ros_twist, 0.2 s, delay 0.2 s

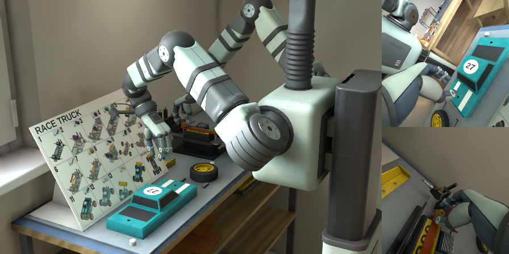R 554 -300 113, -1 0 -100, 97 -22 -1, 23, tips 13 21 105, 20 57 105, 6 58 105, -8 34 55. L 433 52 150, 0 -1 -100, 97 -24 1, 24, tips 13 -21 104, 20 -57 106, 5 -57 106, -9 -34 55. Base. Camera -377 1283 772, 46 -82 -35, -87 -49 -1

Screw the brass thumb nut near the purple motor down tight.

right_twist: {linear: {x: 0.003, y: 0.001, z: 0.001}, angular: {x: 0.03, y: -0.02, z: 1.91}}
right_gripper: {position: 0.024}
right_thumb: {thumb_x: 0.000, thumb_y: 0.000, thumb_z: 0.000}
right_index: {index_x: 0.000, index_y: 0.000, index_z: 0.000}
right_middle: {middle_x: 0.000, middle_y: 0.000, middle_z: 0.000}
right_ring: {ring_x: 0.000, ring_y: 0.000, ring_z: 0.000}
left_twist: {linear: {x: 0.000, y: 0.000, z: 0.000}, angular: {x: 0.00, y: 0.00, z: 0.00}}
left_gripper: {position: 0.024}
left_thumb: {thumb_x: 0.000, thumb_y: 0.000, thumb_z: 0.000}
left_index: {index_x: 0.000, index_y: 0.000, index_z: 0.000}
left_middle: {middle_x: 0.000, middle_y: 0.000, middle_z: 0.000}
left_ring: {ring_x: 0.000, ring_y: 0.000, ring_z: 0.000}
cmd_vel: {linear: {x: 0.000, y: 0.000}, angular: {z: 0.00}}
